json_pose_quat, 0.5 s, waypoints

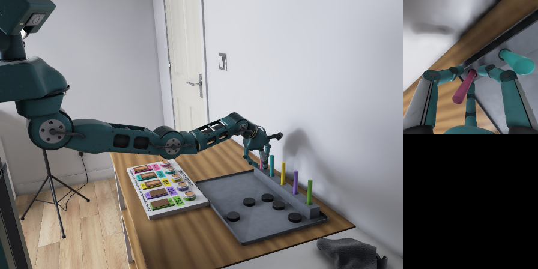R 789 151 63, 30 12 -95, -88 -36 -32, 32, tips 0 -25 152, 21 12 152, -22 12 152. Base. Camera 170 -941 618, 31 89 -32, 94 -34 -6
{"arm": {"position": [0.789, 0.151, 0.063], "rotation": [0.136, -0.818, 0.551, -0.092], "gripper": 0.032, "thumb": [0.000, -0.025, 0.152], "index": [0.021, 0.012, 0.152], "middle": [-0.022, 0.012, 0.152]}, "base": [0.000, 0.000, 0.000]}

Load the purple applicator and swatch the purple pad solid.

{"arm": {"position": [0.789, 0.151, 0.093], "gripper": 0.034, "index": [0.022, 0.012, 0.152], "middle": [-0.023, 0.013, 0.152]}}
